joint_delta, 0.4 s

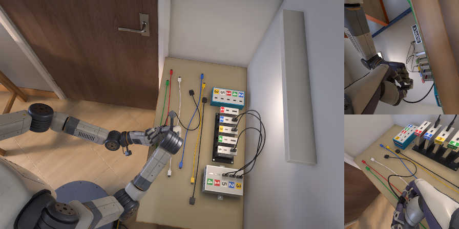R joints 22 13 12 101 29 -99 59, 574 -271 892, 8 73 -68, 65 -55 -52, 10, tips 18 30 106, 18 64 108, 6 45 62, -10 43 56, -22 42 51. L joints 48 -5 -94 61 82 39 -96, 561 -271 893, 93 -36 -3, 31 82 -48, 0, tips 16 -36 123, 16 -59 124, 7 -43 69, -10 -40 61, -22 -39 56. Torso joints 703. Base. Camera 207 -480 2000, 37 17 -91, 50 -86 4

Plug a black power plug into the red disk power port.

R499500500501500500500490t500517492i503484491m500500500r500500500l500500500 L500499502499503496502500t502479492i503521491m500500499r500500498l501499500 B500500500
